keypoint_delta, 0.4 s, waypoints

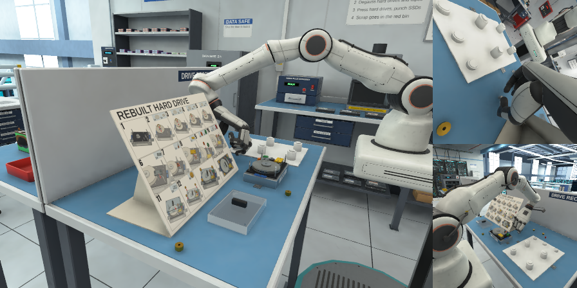R 78 352 939, -2 96 -27, 100 0 -5, 4, tips 24 49 154, 26 86 157, 9 61 105, -14 57 94, -30 56 84. Base. Camera 369, 1 31 95, 100 -4 0

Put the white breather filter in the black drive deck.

R499514499t500500500i499500500m500500500r500500499l500501499 B500500500
